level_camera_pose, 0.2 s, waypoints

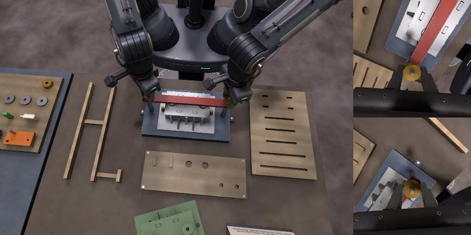R -106 666 379, 0 100 0, -60 0 80, 34. L 154 667 356, 0 100 0, -29 0 96, 34. Base. Camera 801, -1 91 40, 100 2 0
R474666345500600500440500580034 L539667339500600500471500596034 B500500500

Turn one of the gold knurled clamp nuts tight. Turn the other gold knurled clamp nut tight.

R474666345500600500484500599000 L539667339500600500518500598025
